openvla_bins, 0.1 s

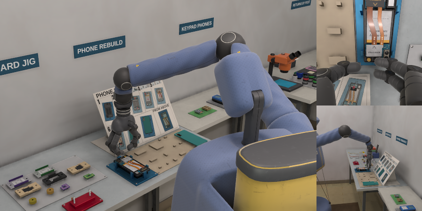R -150 200 1761, -2 92 39, -76 24 -61, 28, tips 0 -30 158, 15 21 160, -15 21 160. Base. Camera 935, 1 -92 -40

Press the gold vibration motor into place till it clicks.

130 127 131 130 129 127 32 128 132 127 128 128 128 128 127 128 128 128 128
